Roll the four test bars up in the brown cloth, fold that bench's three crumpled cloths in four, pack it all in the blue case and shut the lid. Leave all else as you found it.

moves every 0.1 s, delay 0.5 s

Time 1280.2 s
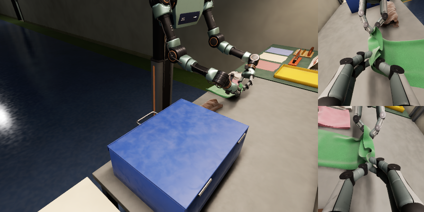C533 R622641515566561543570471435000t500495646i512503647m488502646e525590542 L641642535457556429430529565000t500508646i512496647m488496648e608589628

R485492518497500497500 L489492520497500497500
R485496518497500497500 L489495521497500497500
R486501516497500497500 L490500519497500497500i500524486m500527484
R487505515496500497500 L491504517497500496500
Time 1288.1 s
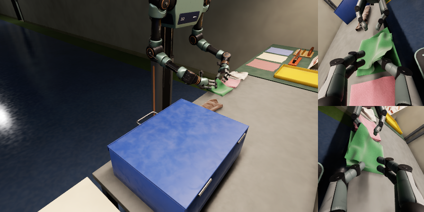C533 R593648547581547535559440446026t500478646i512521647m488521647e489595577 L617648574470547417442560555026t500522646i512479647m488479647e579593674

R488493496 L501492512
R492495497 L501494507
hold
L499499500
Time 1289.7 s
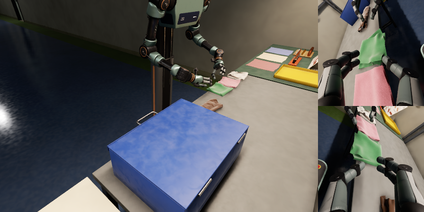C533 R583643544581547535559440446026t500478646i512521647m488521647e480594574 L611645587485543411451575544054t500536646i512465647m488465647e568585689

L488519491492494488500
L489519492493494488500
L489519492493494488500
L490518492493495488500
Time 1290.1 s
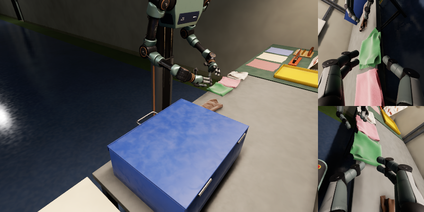C533 R583643543581547535559440446026t500478646i512521647m488521647e480594574 L605651587498535406463587533055t500537646i512465647m488465647e558585685

L494511495496497492500
hold
hold
hold
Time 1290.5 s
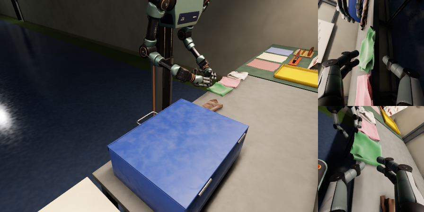C533 R583643543581547535559440446026t500478646i512521647m488521647e480594574 L601659584512523404477595520055t500537646i512465647m488465647e554588675

hold
hold
L501499494
L502499487
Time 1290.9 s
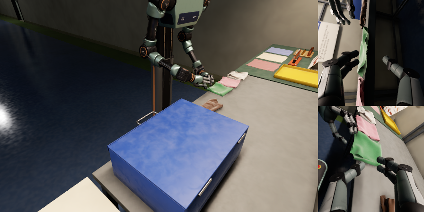C533 R583643543581547535559440446026t500478646i512521647m488521647e480593574 L599663582518517403485598514055t500537646i512465647m488465647e554589671

L503499484
L503499484
L503499485
L503500486
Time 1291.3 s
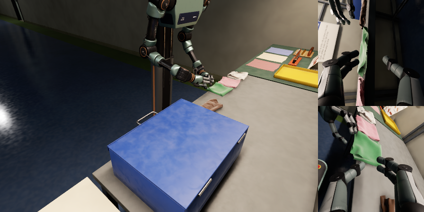C533 R583643543581547535559440446026t500478646i512521647m488521647e480594574 L599663581518517403485598515055t500537646i512465647m488465647e554589671

L503500487
L503501489
L502503494
L501505498
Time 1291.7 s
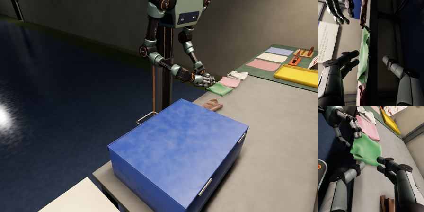C533 R583643543581547535559440446026t500478646i512521647m488521647e480594574 L600662574518517403485598514055t500537646i512465647m488465647e555591667

L499506501
L499505501
L498504502
L497502503
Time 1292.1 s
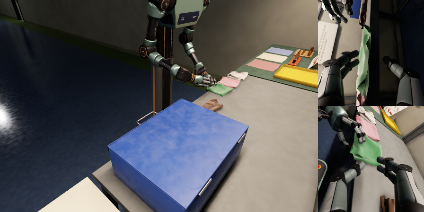C533 R583643543581547535559440446026t500478646i512521647m488521647e480594574 L602663570518517403485598514055t500537646i512465647m488465647e556592663

L496500505
L495499505
L495499504
L496499504
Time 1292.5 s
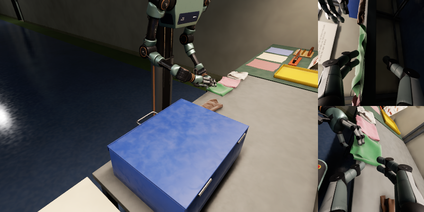C533 R583643543581547535559440446026t500478646i512521647m488521647e480594574 L601665570518517403485598514055t500537646i512465647m488465647e558593662

hold
L499500501
hold
hold
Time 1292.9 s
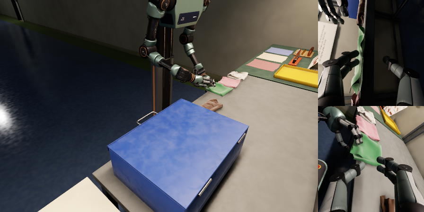C533 R583643543581547535559440446026t500478646i512521647m488521647e480594574 L599666572518517403485598515055t500537646i512465647m488465647e557592663

L502498498
L505496496
L506497495
L506500495
L504502496
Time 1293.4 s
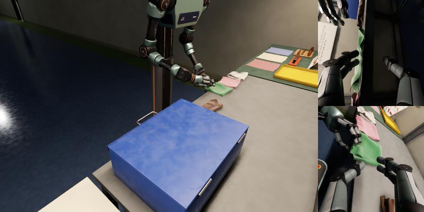C533 R583643543581547535559440446026t500478646i512521647m488521647e480594574 L599666572517517403485598515055t500537646i512465647m488465647e556592663

L503502498
L501503500
L500503501
L498501501
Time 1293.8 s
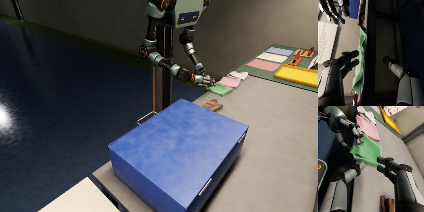C533 R583643543581547535559440446026t500478646i512521647m488521647e480594574 L601665571517517403485598514055t500537646i512465647m488465647e557592662

L497500502
L496500503
L496500504
L496499504
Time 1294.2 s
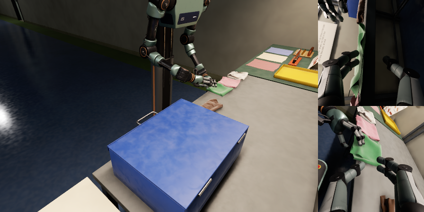C533 R583643543581547535559440446026t500478646i512521647m488521647e480594574 L602666570517517403485598515055t500537646i512465647m488465647e559593661

L496499504
L497499504
L497499503
hold
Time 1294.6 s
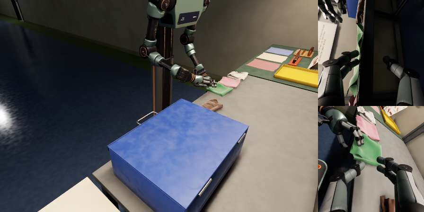C533 R583643543581547535559440446026t500478646i512521647m488521647e480594574 L601667570517517403485598515055t500537646i512465647m488464647e558593662

hold
hold
L500498500t500496500i500504500m500504500
L500496500t500495500i500505500m500505500
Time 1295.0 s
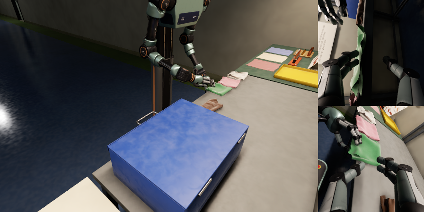C533 R583643543581547535559440446026t500478646i512521647m488521647e480594574 L599667572517517403485598515055t500537646i512465647m488464647e557592663

L500495500t500495500i500505500m500505500
L500496501t500495500i500505500m500505500
L500496500t500494500i500506500m500505500
L500495500t500494500i500506500m500505500
L500495500t500494500i500506500m500506500
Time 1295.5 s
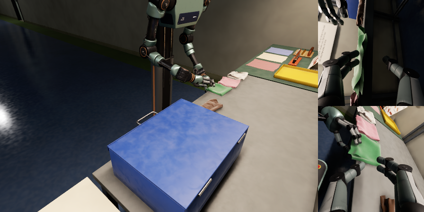C533 R583643543581547535559440446026t500478646i512521647m488521647e480594574 L599666572518517403485598514052t500535646i512466647m488466647e557592663

L501495500t500494500i500506500m500506500
L501495500t500494500i500506500m500506500
L500495500t500494500i500506500m500506500
L500495500t500494500i500506500m500506500
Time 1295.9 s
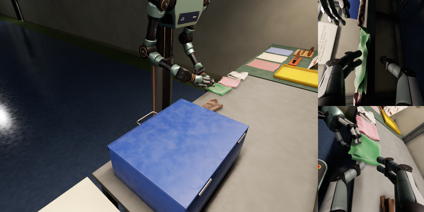C533 R583643543581547535559440446026t500478646i512521647m488521647e480594574 L599664572517517403485598515040t500529646i512472647m488471647e556592664

L500496500t500494500i500506500m500506500
L500495500t500494500i500506500m500506500
L501495500t500494500i500506500m500506500
L501495500t500494500i500506500m500506500
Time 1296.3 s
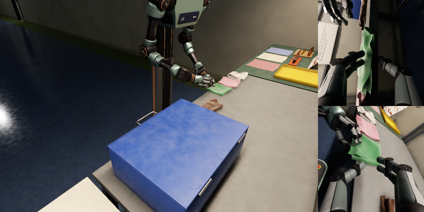C533 R583643543581547535559440446026t500478646i512521647m488521647e480594574 L599662572518517403485598515024t500521646i512480647m488479647e554591665

L500496500t500494500i500506500m500506500
L500495500t500494500i500506500m500506500
L500495500t500494500i500506500m500506500
L501496499t500493499i500507499m500506499
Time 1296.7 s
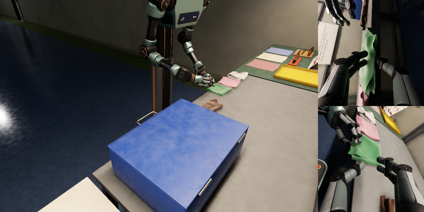C533 R583643543581547535559440446026t500478646i512521647m488521647e480594574 L600661572518517403485598515010t500513646i512487647m488486647e553590665

L501497499t500494499i500508499m500508499
Lt500497498i500508498m500508498
Lt500495498i500505498m500506498
Lt500482492i500514493m500512494
